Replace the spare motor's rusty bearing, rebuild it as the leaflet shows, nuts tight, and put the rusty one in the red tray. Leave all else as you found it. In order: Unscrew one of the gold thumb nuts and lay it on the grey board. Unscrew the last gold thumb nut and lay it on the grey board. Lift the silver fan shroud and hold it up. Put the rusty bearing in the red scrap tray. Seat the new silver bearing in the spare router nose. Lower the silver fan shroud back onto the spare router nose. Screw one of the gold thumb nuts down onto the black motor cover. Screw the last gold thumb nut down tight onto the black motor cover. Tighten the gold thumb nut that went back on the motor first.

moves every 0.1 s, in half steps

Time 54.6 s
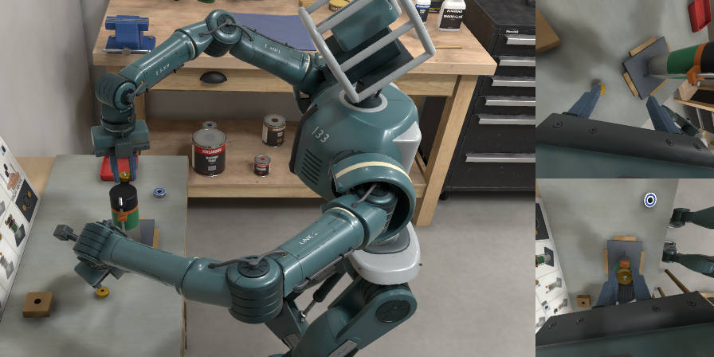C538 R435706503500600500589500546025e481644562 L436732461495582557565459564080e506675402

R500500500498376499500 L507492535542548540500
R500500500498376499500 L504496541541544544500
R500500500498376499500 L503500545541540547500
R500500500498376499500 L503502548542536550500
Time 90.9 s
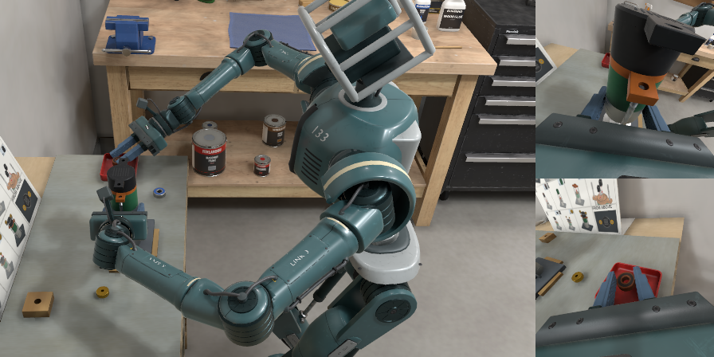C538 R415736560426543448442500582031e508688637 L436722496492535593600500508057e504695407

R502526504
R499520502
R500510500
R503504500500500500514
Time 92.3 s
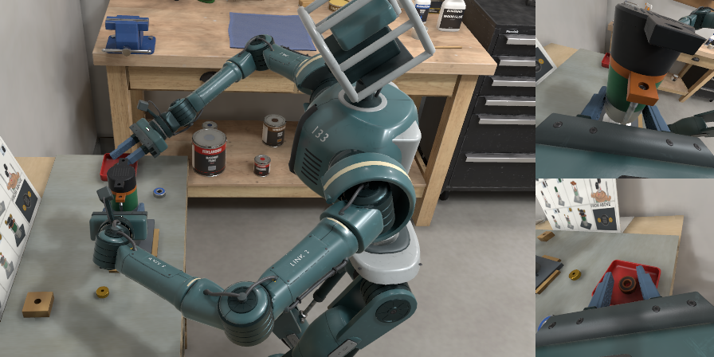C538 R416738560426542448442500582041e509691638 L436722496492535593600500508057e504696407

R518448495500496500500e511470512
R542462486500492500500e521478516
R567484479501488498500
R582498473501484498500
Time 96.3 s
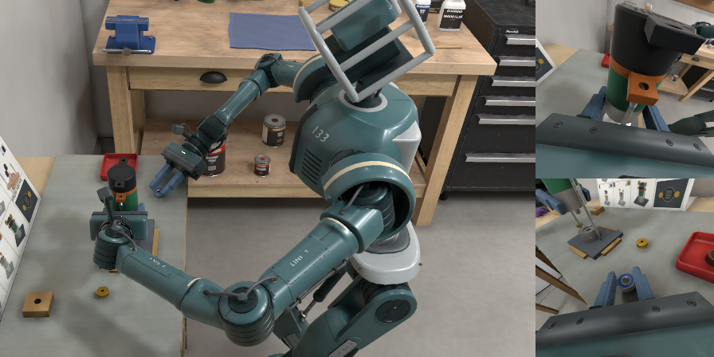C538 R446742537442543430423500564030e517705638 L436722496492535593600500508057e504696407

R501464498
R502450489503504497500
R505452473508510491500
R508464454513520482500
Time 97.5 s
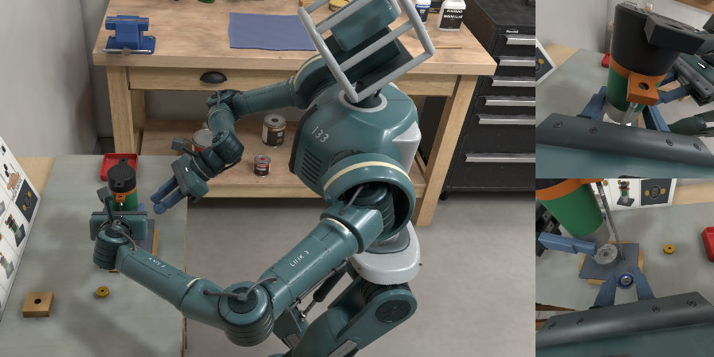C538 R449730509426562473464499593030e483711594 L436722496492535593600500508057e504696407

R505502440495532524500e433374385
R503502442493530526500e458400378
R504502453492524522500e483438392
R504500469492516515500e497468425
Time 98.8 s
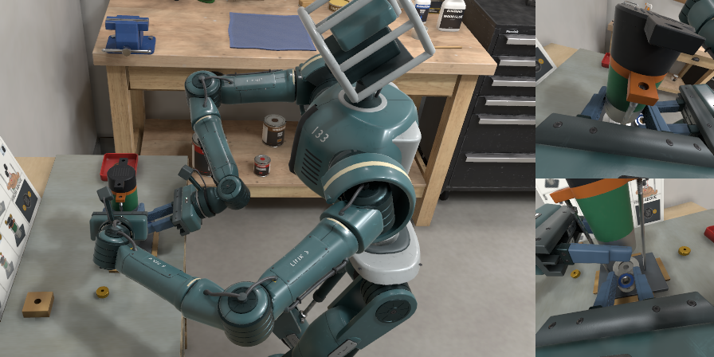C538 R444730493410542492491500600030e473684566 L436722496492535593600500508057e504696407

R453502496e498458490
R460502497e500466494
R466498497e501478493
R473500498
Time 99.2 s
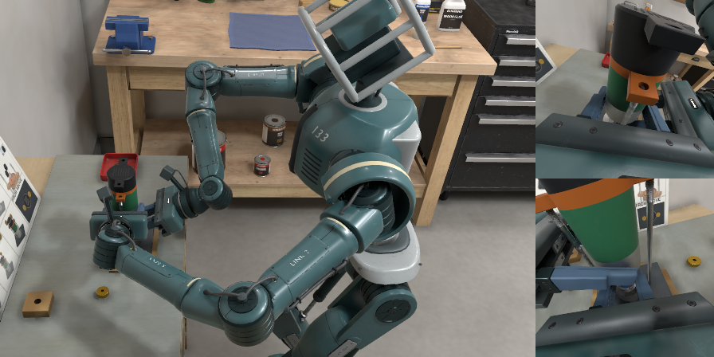C538 R435731492410542492491500600030e473677565 L436721496492535593600500508057e504695407

R483504498
R494506500
R500506500
R503504500
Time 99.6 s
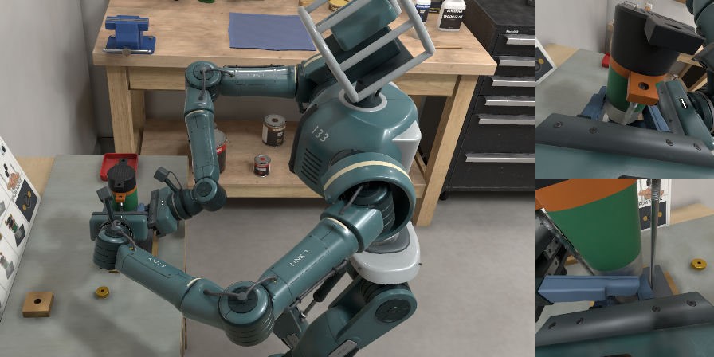C538 R433732492410542491490500600030e473678565 L436722496492535593600500508057e504696407

R504504501
R507504501
R510504501
R510504501
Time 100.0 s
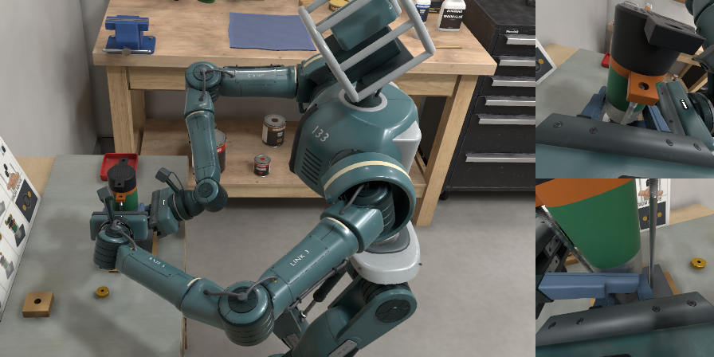C538 R433732492409542491491500600030e473678565 L436722496492535593600500508057e504696407

R507504501
R507504498
R506504500
R504504498
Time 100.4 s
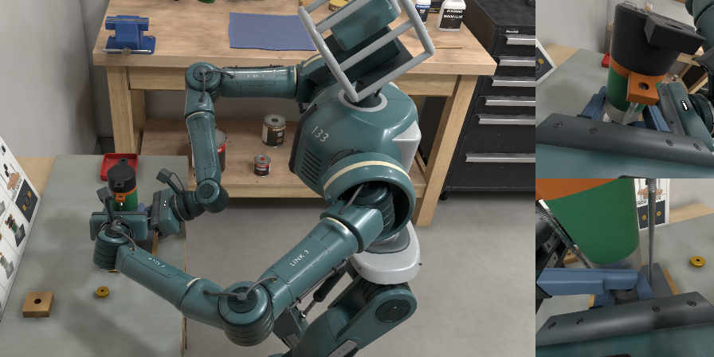C538 R434733492410542492491500600030e473678565 L436722496492535593600500508057e504696407

R504502498
R501502498
hold
R500502497
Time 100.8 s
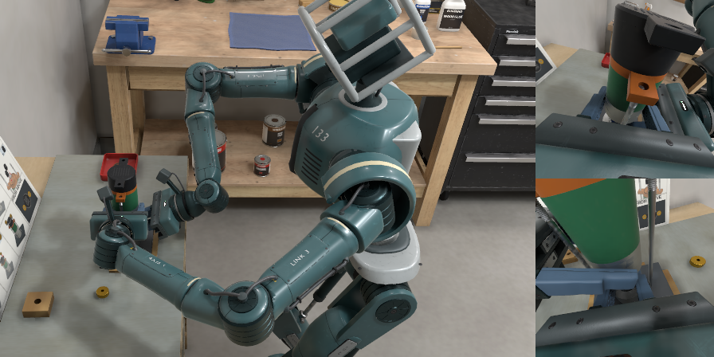C538 R434733492410542492491500600030e473679565 L436722496492535593600500508057e504696407

hold
hold
R501500498500500500514
R501496498500500500511
hold
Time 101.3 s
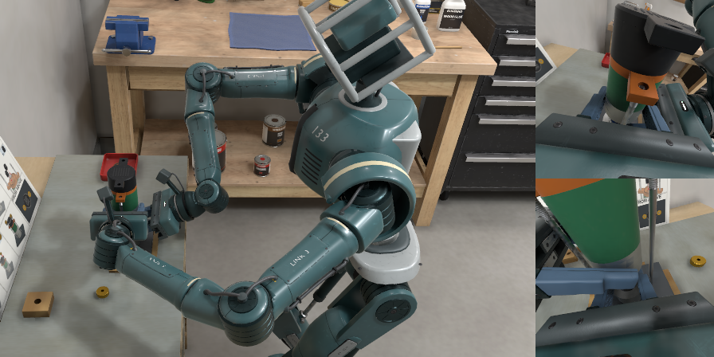C538 R434733492410542492491500600040e473679565 L436722496492535593600500508057e504696407

hold
R511496502e501482496
R524494503e502468489
R539492505e503474484
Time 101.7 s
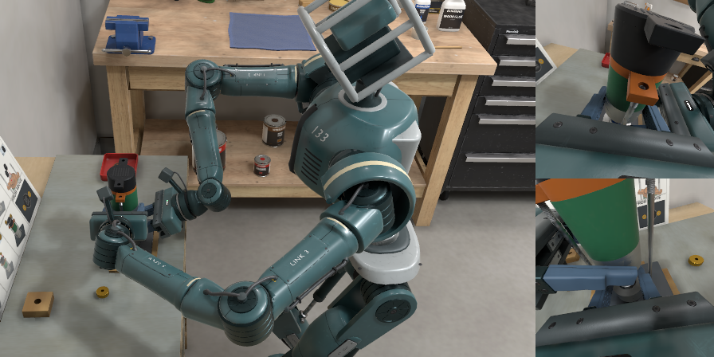C538 R436732492410542491490500600041e473675563 L436722496492535593600500508057e504696407

R546492506
R554490505e502488489
R557492505e507472474
R547492504e508468473
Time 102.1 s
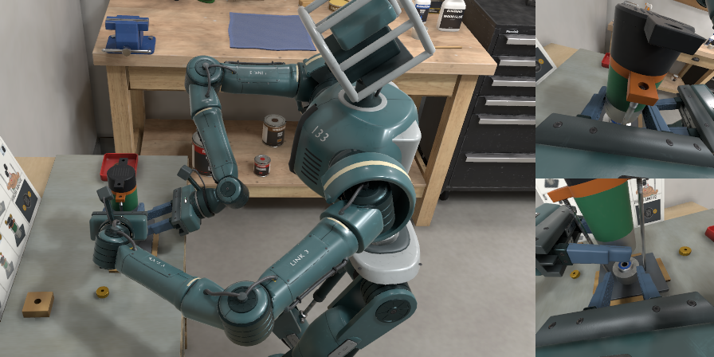C538 R446731493410542491490500600041e474671560 L436722496492535593600500508057e504696407

R533494505e507476480
R517498502
R507500501
hold
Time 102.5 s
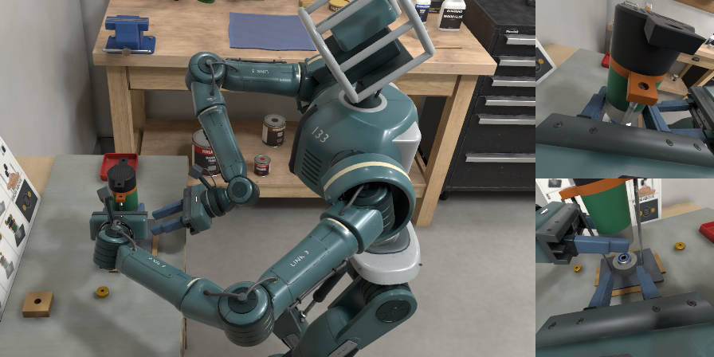C538 R451730493410542492491500600041e475668558 L436722496492535593600500508057e504696407

hold
R504500520501500490497 L500510500
R507500543503500479500 L500522500
R509500575503502463500 L500530500
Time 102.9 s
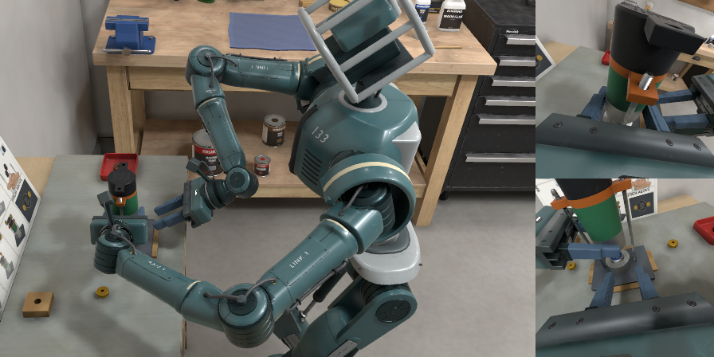C538 R452730497413549492491500600038e474667563 L436725496492535593600500508057e504697407

R512500596504502450500e503466627 L500526500
R504502607506500439500e517464651 L501520498
R490506606506500433500e529474645 L503514500
R466510584506500433500 L500510500
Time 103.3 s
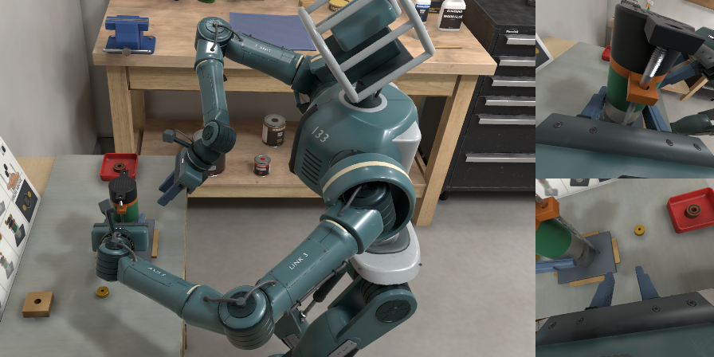C538 R451731521444583495491500600038e477661591 L436730496492535593600500508057e504700408

R444510560504502437500 L500510500
R430512534502500446500 L501510498
R423514518503500452500 L501510498
R420514512503500457500 L500508500
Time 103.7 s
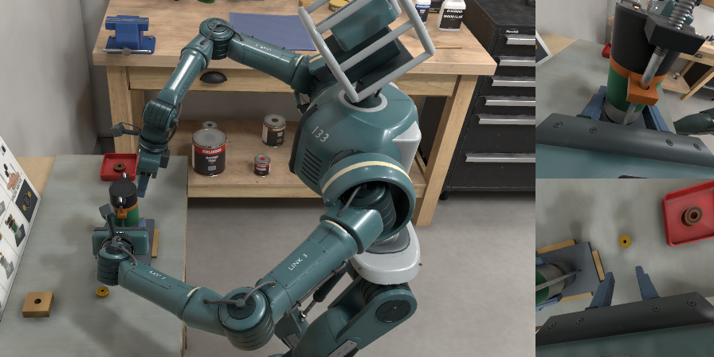C538 R436734528479598498492500600038e478664598 L436733496492535593600500508057e505701408

R423514509505500461500 L500508500
R437510508504500469500 L500508500
R456506504503498479500 L501508498
R476502503501500490500 L501508498
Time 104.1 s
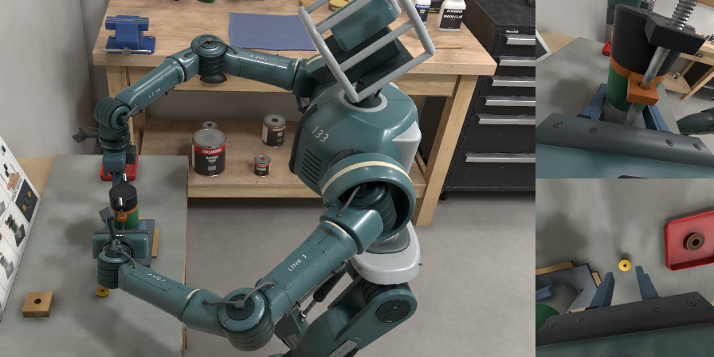C538 R425736529499600500491500600038e474670586 L436735496492534594600500508057e505703409

hold
hold
hold
R500514500 L502502501500500500518
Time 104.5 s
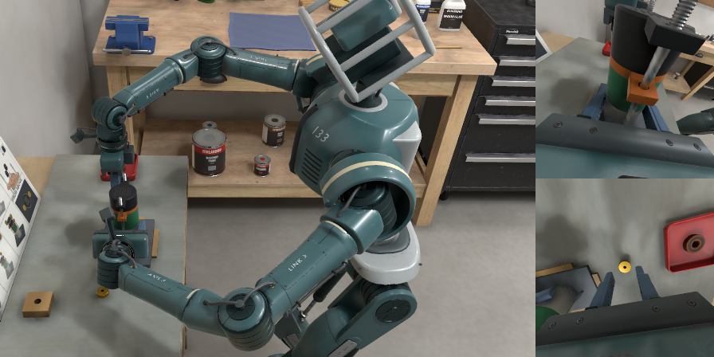C538 R424736529500600500492500600038e474671585 L436735496492534594600500508057e504703409

R500528500 L502500501
R502534501
R502532501
R500528500
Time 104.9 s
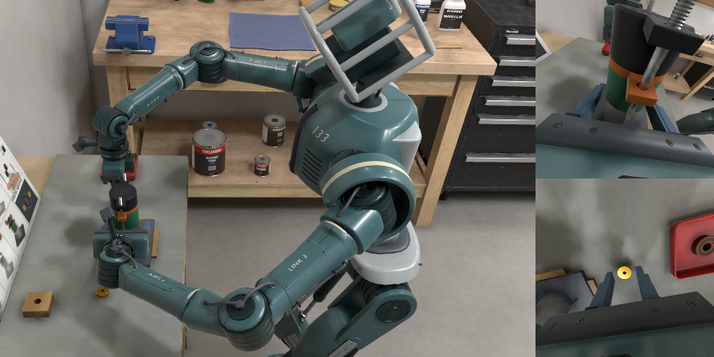C538 R424743529500600500492500600038e473674585 L436735496492534594600500508075e504703409

R500524500
R500514500
hold
hold
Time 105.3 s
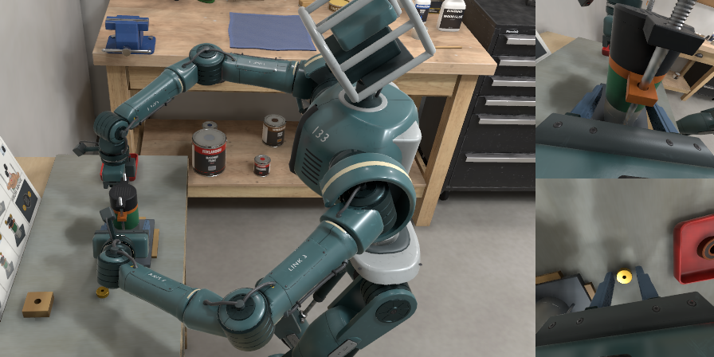C538 R424746529500600500492500600038e473675584 L436735496492534594600500508075e505703409

R500500500500500500483
hold
hold
hold
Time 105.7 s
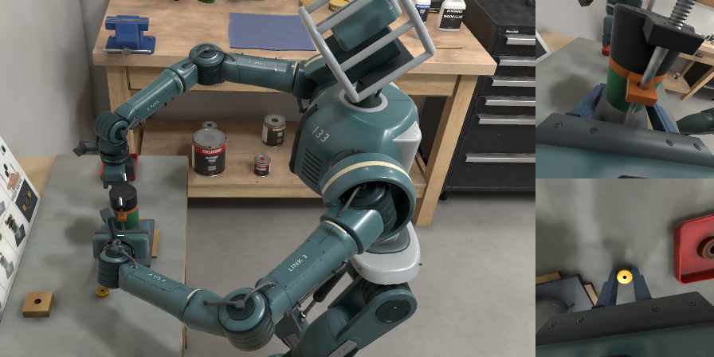C538 R424746529500600500492500600025e473675584 L436735496492534594600500508075e505703409

hold
hold
R500500500500500500495
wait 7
R498502499
hold
hold
hold
R500482500500498500500 L502498483
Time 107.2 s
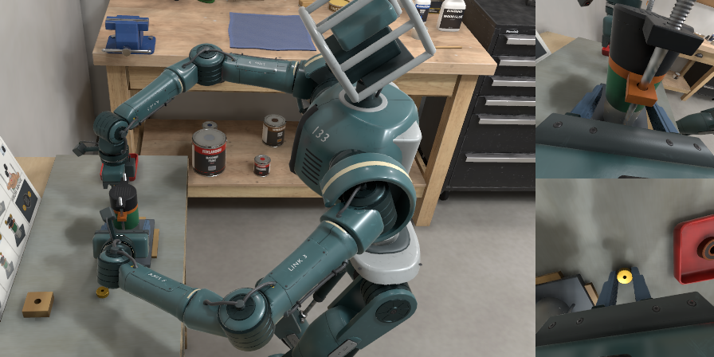C538 R424746529500600500492500600025e473675584 L436735496492534594600500508075e505703409

R500462500500494500500 L502494464
R500434500500472500500 L505492446
R500416500500446500500 L506492439498498496500
R500396500500422500500 L504492432490494484500
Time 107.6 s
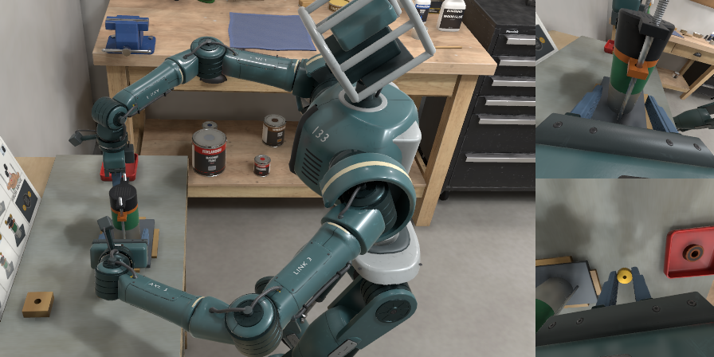C538 R424734529500600500472500596025e474670585 L437734487492535593600499509075e508701405

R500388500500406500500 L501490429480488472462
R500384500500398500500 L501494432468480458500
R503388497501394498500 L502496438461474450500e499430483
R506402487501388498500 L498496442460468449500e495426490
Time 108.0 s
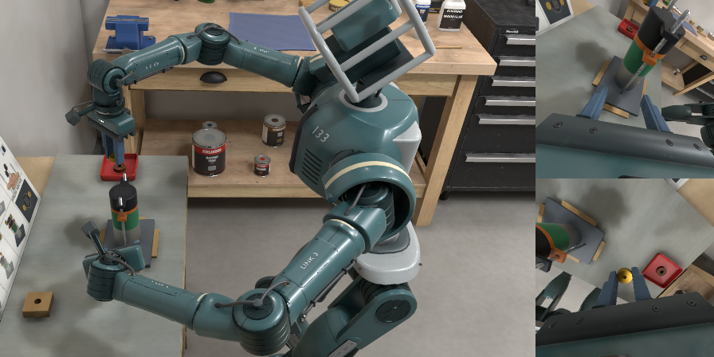C538 R424710529500600500417500555025e475660584 L437732473492555583594476524054e510690400

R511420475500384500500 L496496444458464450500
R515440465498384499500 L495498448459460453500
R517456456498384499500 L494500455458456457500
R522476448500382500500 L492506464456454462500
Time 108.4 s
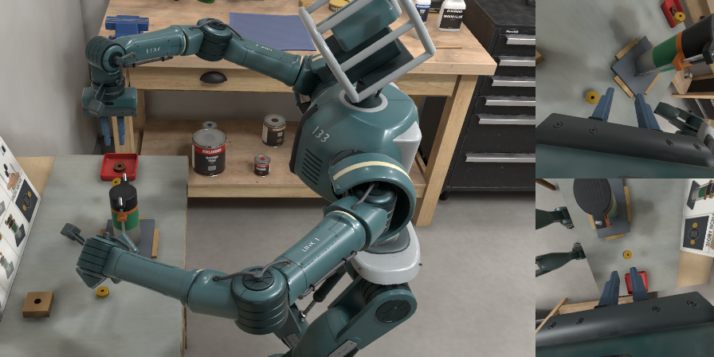C538 R427696522500600500403500476020e476656578 L436732462494579562571460558037e508677400

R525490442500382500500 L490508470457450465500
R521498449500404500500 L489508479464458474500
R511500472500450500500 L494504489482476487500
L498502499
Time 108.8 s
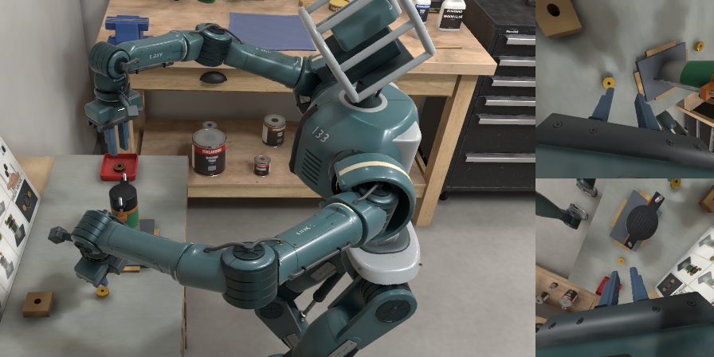C538 R431695513500600500437500422020e476656571 L434733457496592540544466583037e504670405

L502500501500500500500
R500500500500500500518 L500500500500500500500
R498510506500496500500
R494522516500490500500
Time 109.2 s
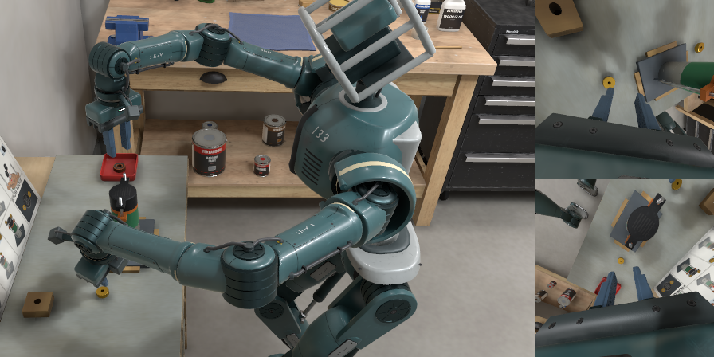C538 R431695513500600500437500422029e476656572 L435733457496592540543466583037e504670405

R488544529500482500500
R483562541500474500500
R483576544500468500500
R484584539500466500500
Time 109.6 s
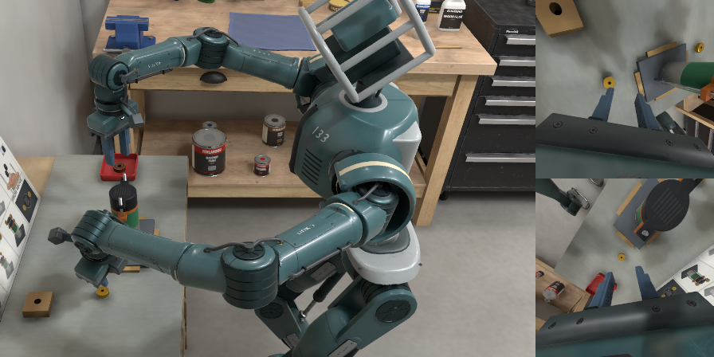C538 R428707520500600500452500412038e474662579 L435733457496592540543465583037e504670405

R489588528500466500500
R493586517500470500500
R498582509498472499500
R499580504500474500500
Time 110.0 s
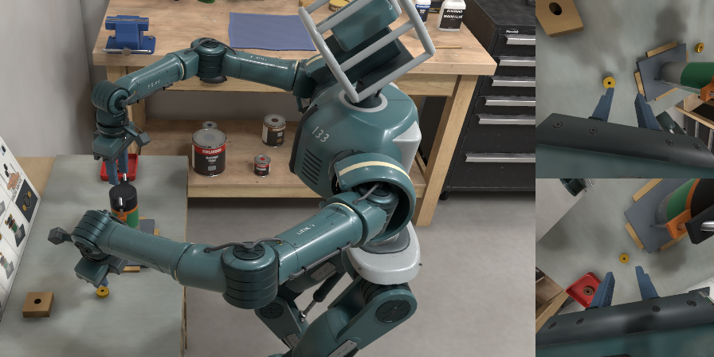C538 R426725525500600500473500404038e473672583 L435733457496592540543465583037e504670405

R500568500500478500500
R501548498500484500500
R501526498500490500500
hold
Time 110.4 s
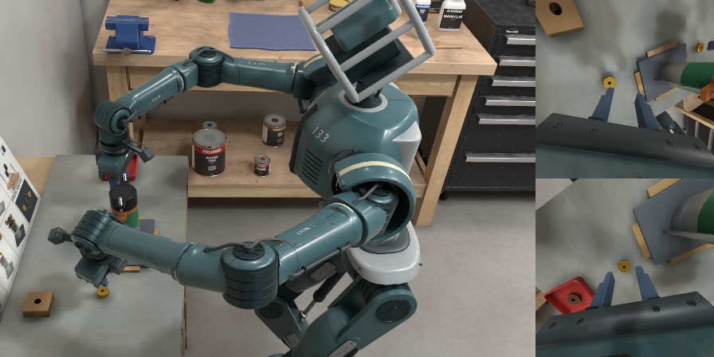C538 R426736525500600500486500401038e473677584 L435733457496592540543465583037e504670405

R498502499
hold
hold
R502508501
